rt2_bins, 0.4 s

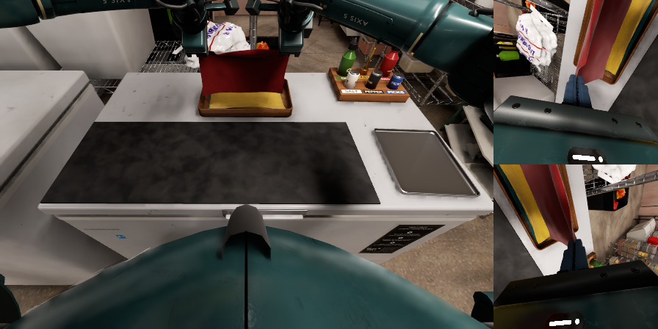R 687 -98 1034, 63 -1 -78, 78 0 63, 2. L 688 112 1034, 64 0 -77, -77 0 -64, 2. Base. Head 0 52. Camera 104 0 1288, 61 0 -79, 0 -100 0

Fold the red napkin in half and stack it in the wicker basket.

0 157 125 122 128 106 128 255 157 126 122 128 107 130 255 128 128 128 128 128
